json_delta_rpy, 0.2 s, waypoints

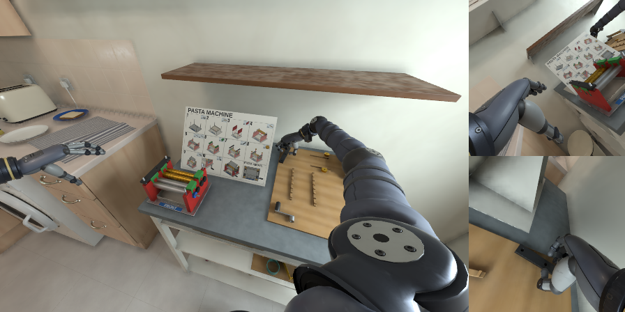R 533 -647 22, 0 0 -100, 90 44 0, 17, tips 17 24 106, 17 69 107, 6 44 74, -10 40 66, -22 39 59. L 703 140 194, 19 -54 -82, -27 78 -57, 96, tips 15 12 123, 21 -106 124, 4 -106 125, -13 -107 122, -28 -104 102. Base. Head -33 39. Camera 122 -47 546, 65 -43 -63, -55 -84 0

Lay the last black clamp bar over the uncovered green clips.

{"right": {"position": {"x": -0.7, "y": 0.4, "z": -6.7}, "thumb": {"thumb_x": 0.3, "thumb_y": 0.8, "thumb_z": 0.5}, "index": {"index_x": 0.0, "index_y": 0.0, "index_z": -0.1}, "middle": {"middle_x": -0.2, "middle_y": 0.3, "middle_z": 0.2}, "ring": {"ring_x": 0.0, "ring_y": 0.1, "ring_z": 0.1}, "little": {"little_x": 0.5, "little_y": 0.9, "little_z": -0.8}}, "left": {"position": {"x": -0.3, "y": 0.1, "z": 0.3}}, "base": {"forward": -0.1, "left": 0.0, "turn_left": 0.0}, "head": {"pan": 0.1, "tilt": 0.0}}
